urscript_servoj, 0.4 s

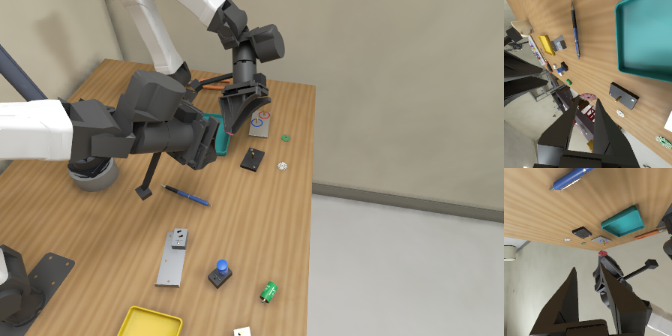R joints 54 -6 122 10 79 -8, 278 48 136, 32 75 -58, -93 38 -1, 41. L joints 0 -17 137 34 41 2, 288 172 103, 30 -75 -59, 30 66 -69, 29. Camera 479 -326 597, -16 62 -77, 95 30 4
servoj([0.9496, -0.1059, 2.1329, 0.1691, 1.3875, -0.1432]) # right
rq_move(115) # right
servoj([-0.0040, -0.3020, 2.3884, 0.5919, 0.7214, 0.0358]) # left
rq_move(156) # left

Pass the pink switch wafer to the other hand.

servoj([0.1087, -0.3075, 2.5006, 0.2992, 0.6102, 0.4116]) # left
rq_move(163) # left
